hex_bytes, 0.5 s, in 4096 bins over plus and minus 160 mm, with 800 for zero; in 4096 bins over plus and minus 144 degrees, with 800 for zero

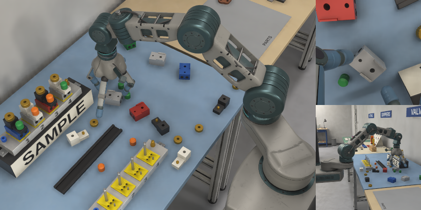R -157 1087 974, 0 100 1, -97 0 25, 65, tips 0 -43 158, 124 0 138, 0 42 157, -124 0 138. Base. Camera 1149, 0 77 64, 100 0 0

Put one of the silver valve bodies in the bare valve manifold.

7F27F78B680380580C975800800800800800800800800800800800800800800800
